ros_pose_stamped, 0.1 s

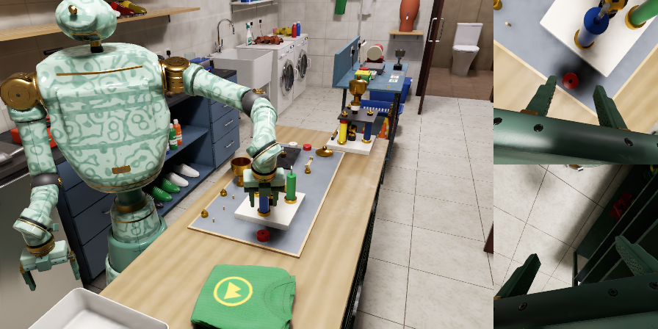R 374 -235 806, 0 0 -100, 0 100 0, 110. L 485 389 1000, -29 9 -95, 30 95 0, 54. Base. Camera 1295 78 1581, -84 27 -46, 32 95 -3
right_pose: {position: {x: 0.3742, y: -0.2351, z: 0.8060}, orientation: {x: 0.000, y: -1.000, z: 0.000, w: 0.000}}
right_gripper: {position: 0.1100}
left_pose: {position: {x: 0.4855, y: 0.3891, z: 1.0002}, orientation: {x: -0.150, y: -0.976, z: -0.025, w: 0.153}}
left_gripper: {position: 0.0541}
base: {forward: 0.0000, left: 0.0000, turn_left: 0.000}

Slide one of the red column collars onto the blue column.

right_pose: {position: {x: 0.3740, y: -0.2347, z: 0.8062}, orientation: {x: 0.000, y: -1.000, z: 0.000, w: 0.000}}
left_pose: {position: {x: 0.4906, y: 0.3834, z: 0.9536}, orientation: {x: -0.151, y: -0.977, z: -0.025, w: 0.149}}
